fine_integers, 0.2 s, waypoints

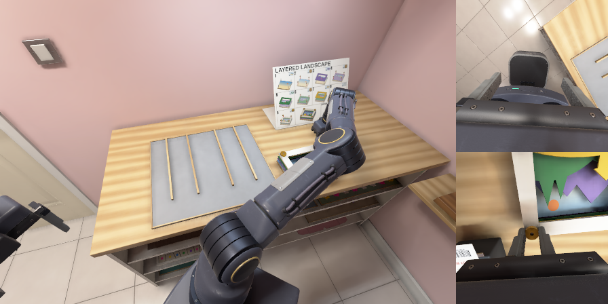R -93 -792 76, 0 1 -100, 75 66 0, 23. L 376 -12 292, 0 0 -100, 0 -100 0, 110. Base. Head -64 48. Camera 4 -74 691, 29 -61 -74, -90 -43 0
-9291,-79184,7610,-12977,-28542,-54,2261,37620,-1191,29181,-31400,0,15,11000,0,0,0,-11256,8333

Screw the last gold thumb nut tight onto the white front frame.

-9223,-79205,7664,-18073,-25656,-56,3260,37623,-1220,29177,-31408,0,16,11000,13,-6,-1,-11230,8340
